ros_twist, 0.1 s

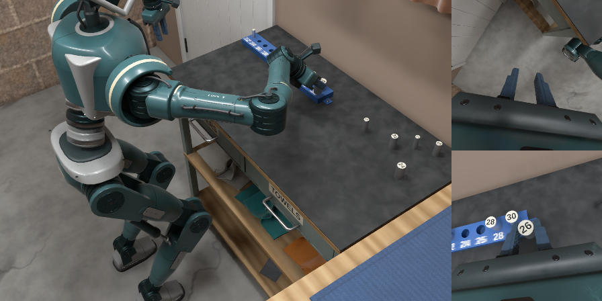R 600 -249 888, 71 -2 -71, -3 -100 0, 25. L 350 335 865, 10 0 -100, -86 -51 -8, 30. Base. Camera -279 -1203 1884, 34 62 -71, 84 -54 -6

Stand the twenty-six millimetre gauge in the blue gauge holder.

right_twist: {linear: {x: -0.009, y: 0.163, z: 0.005}, angular: {x: 0.00, y: 0.00, z: 0.19}}
right_gripper: {position: 0.000}
left_twist: {linear: {x: 0.000, y: 0.000, z: 0.000}, angular: {x: 0.00, y: 0.00, z: 0.00}}
left_gripper: {position: 0.030}
cmd_vel: {linear: {x: 0.000, y: 0.000}, angular: {z: 0.00}}
